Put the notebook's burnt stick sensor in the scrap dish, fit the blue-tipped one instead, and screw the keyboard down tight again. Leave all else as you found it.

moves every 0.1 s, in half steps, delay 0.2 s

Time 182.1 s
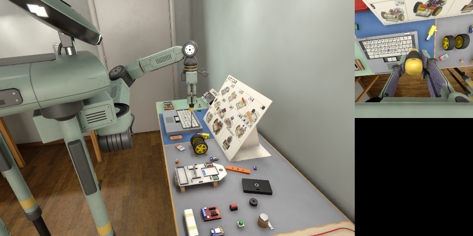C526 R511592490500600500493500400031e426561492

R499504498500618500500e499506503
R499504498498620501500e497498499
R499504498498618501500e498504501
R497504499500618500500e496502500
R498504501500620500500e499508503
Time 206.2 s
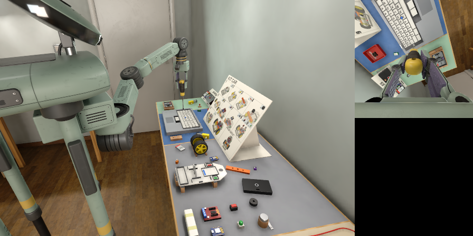C526 R500592551500600500406500534031e439562493

R501496502
R501488502500492500500
R502488499500452500500
R502494499500406500500
R503500501500384500500
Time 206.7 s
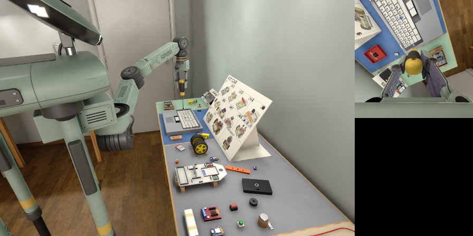C526 R500591551500600500406500534031e440562493

R503500501500380500500
R503498501500378500500
R501498502500380500500
R501500502500378500500
R501500502502382499500
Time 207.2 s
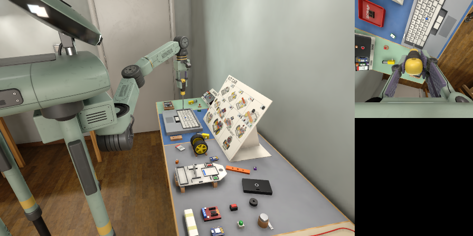C526 R501590551500600500420500440031e441560492

R501498502502380499500
R499500503500380500500
R499500503500378500500
R499500503500378500500
R499498503500380500500
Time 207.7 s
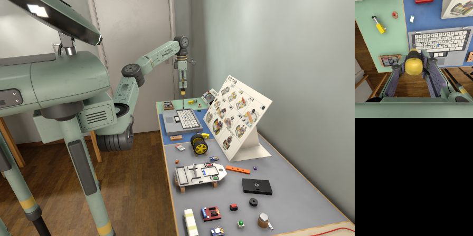C526 R501590552500600500518500402031e441559491

R498498501500380500500
R498500501500382500500
R496500500502380499500
R497500499502378499500
R497498499500378500500
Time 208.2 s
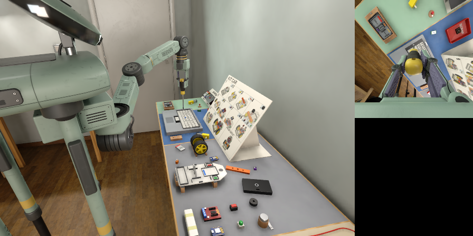C526 R501590552500600500596500472031e442557491

R497498499500382500500
R497500499500380500500
R497500499500380500500
R499500498500390500500
R501508497500430500500
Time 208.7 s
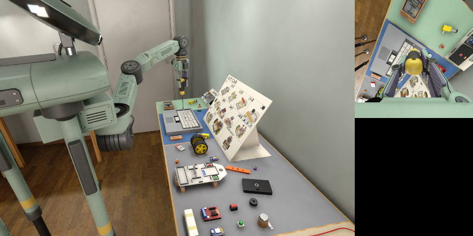C526 R500590552500600500566500575031e440555489

R499514498500480500500
R500512500499532498500
R501504502499572498500
R502504504500600500500
R504504503500612500500
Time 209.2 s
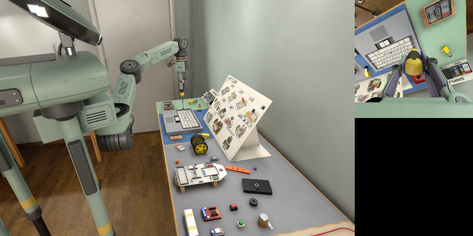C526 R500592552500600500529500596031e439554489

R504504503500618500500
R503504501500618500500
R503504501500622500500
R503504501497620499500
R503504501497620499500
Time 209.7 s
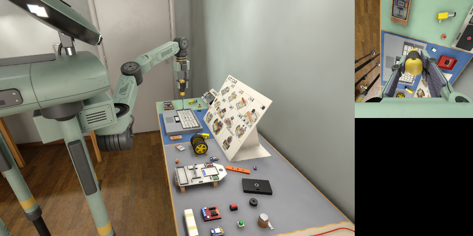C526 R500592552499600500596500528031e440557490

R504504498500620500500
R503504496500620500500
R502504499498620501500
R502504499497620499500
R501504497498620501500
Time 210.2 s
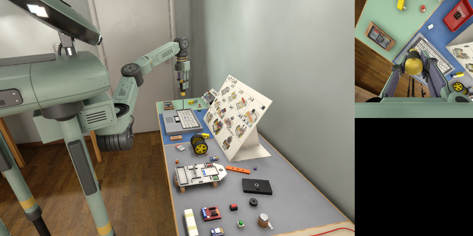C526 R501592552500600501570501429031e440559491

R501504497500620500500
R499504498498620501500
R497504499497618499500
R497504499498618501500
R499504498500618500500
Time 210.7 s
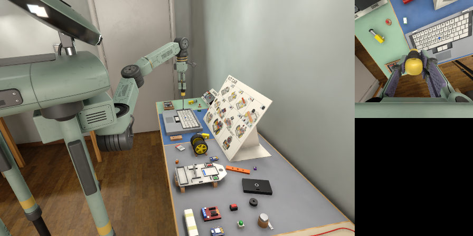C526 R501592551500600500469500405031e440560492

R499504498500616500500
R497504499500618500500
R498504501500618500500
R498504501500598500500
R498504501500574500500
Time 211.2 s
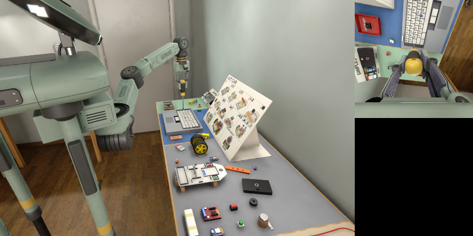C526 R501592551500600500402500481031e439562493

R500504500500542500500
hold
hold
hold
R501496502
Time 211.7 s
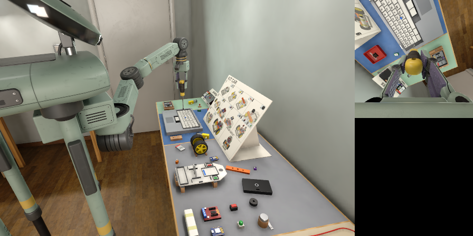C526 R500592551500600500407500535031e439563493

R501488502500494500500
R502488499500452500500
R502494499500406500500
R503500501500384500500
R503500501500380500500
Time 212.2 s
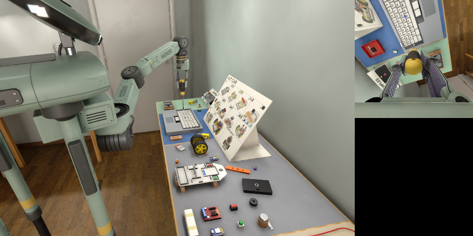C526 R501590551500600500401500513031e440562493

R503498501500380500500
R501498502500378500500
R501500502500378500500
R501500502502380499500
R501498502502378499500
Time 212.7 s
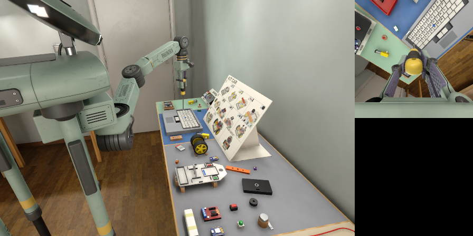C526 R501590551500600500444500417031e441560492

R499498503500380500500
R499500503500380500500
R499500503500378500500
R498500501500378500500
R498500501500380500500
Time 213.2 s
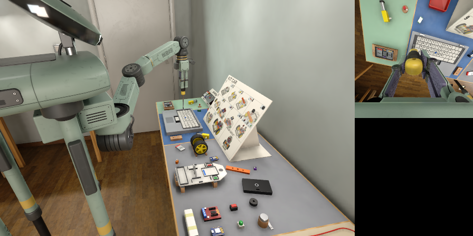C526 R501590552500600500550500413031e441559491

R498500501500380500500
R496500502500378500500
R496498500502378499500
R497498499502380499500
R497498499500378500500
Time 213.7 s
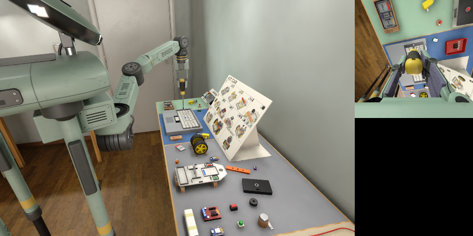C526 R501590552500600500600500505031e441557491

R499500498500380500500
R499500498500380500500
R498500496500386500500
R499508498500428500500
R500514500500480500500
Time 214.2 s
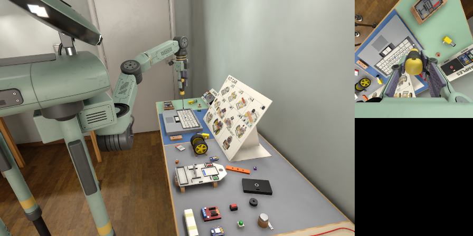C526 R500590552500600500540500592031e440554489

R501512502499534498500
R501504502500572500500
R501504502500598500500
R502504504500612500500
R502504504500616500500
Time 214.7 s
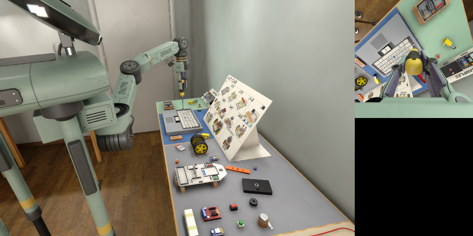C526 R500592552500600500553500585031e439555490

R503504501500618500500
R503504501500618500500
R503504501500620500500
R503504501498618501500
R504504500498620501500
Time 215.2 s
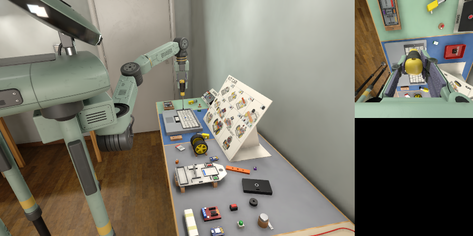C526 R501592552500600501600500496031e440557491

R504504498500618500500
R501504497499620498500
R499504498499620498500
R502504499498620501500
R501504497498620501500
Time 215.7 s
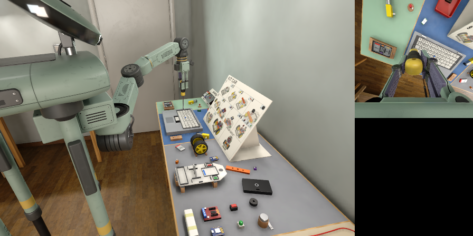C526 R501592552500600501544501410031e440559492

R501504497500622500500
R499504498500618500500
R499504498498620501500
R499504498498620501500
R497504499500622500500
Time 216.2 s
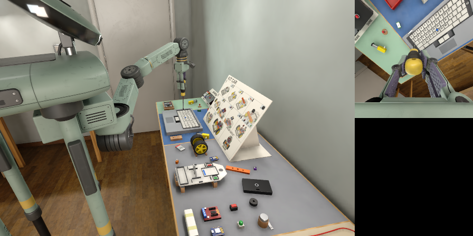C526 R501592551500600500442500419031e440561492

R497504499500620500500
R498504501500616500500
R498504501500596500500
R498504501500574500500
R499504503500542500500
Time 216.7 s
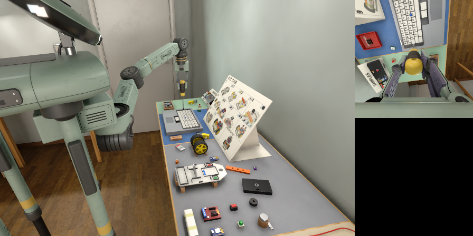C526 R500592551500600500401500511031e439562493

R501504502
R501504502500504500500
hold
hold
R500496500
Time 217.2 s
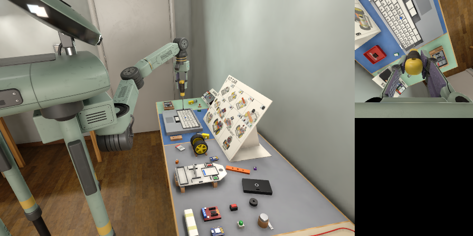C526 R500592551500600500407500536031e439563493

R500488500500492500500
R502488499500454500500
R504494498500414500500
R503500501500392500500
R503500501500386500500
R503498501500390500500
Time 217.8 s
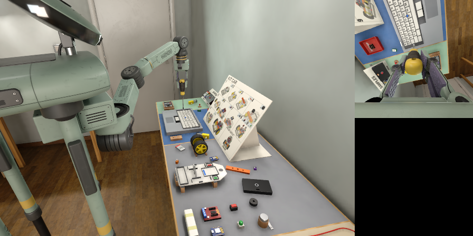C526 R501590551500600500400500505031e440562492

R501498502502388499500
R501500502502388499500
R501500502500386500500
R501498502499390498500
R499498503500390500500
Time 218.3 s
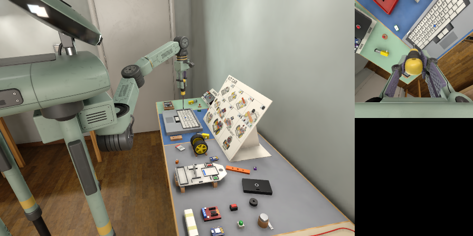C526 R501590551500600501446500416031e440560492

R497500504500388500500
R501500502500388500500
R499500503500388500500
R498500501500390500500
R498500501500388500500
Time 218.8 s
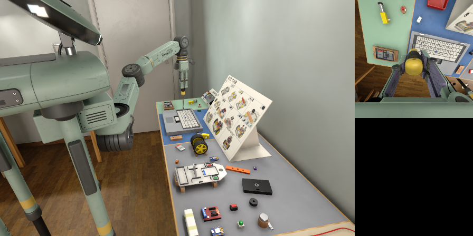C526 R501590552500600500545500411031e441559491

R498500501500394500500
R498506501500432500500
R498514501500482500500
R500512500500528500500
R502504499500564500500
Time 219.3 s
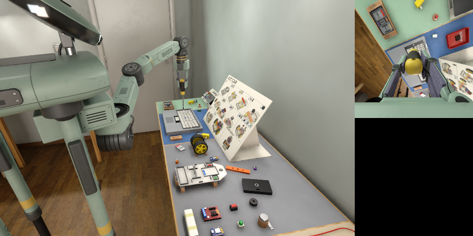C526 R501591552500600500598500479031e441558491

R504504498500588500500
R502504499500598500500
R502504499500604500500
R502504499500606500500
R502504499500604500500
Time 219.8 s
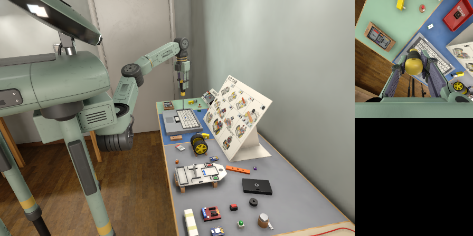C526 R501592552500600500571500429031e440559491

R501504497500604500500
R499504498500604500500
R499504498500606500500
R500504500498606501500
R500504500500600500500
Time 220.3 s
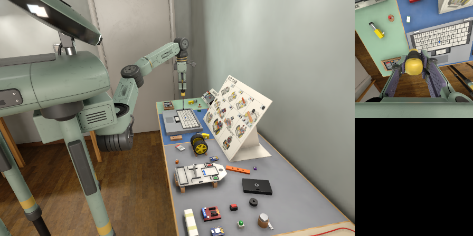C526 R501592551500600500484500401031e440560492

R499504498500582500500
R500504500500556500500
R502504499500530500500
hold
hold
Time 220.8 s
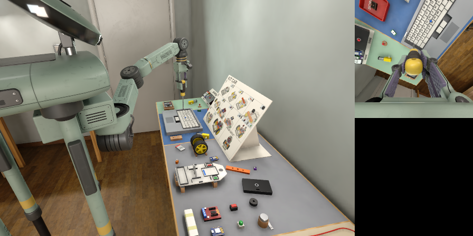C526 R501592551500600500420500439031e439562493

hold
R500504500500534500500
R500504500500558500500
R500504500500544500500
R501504502500520500500
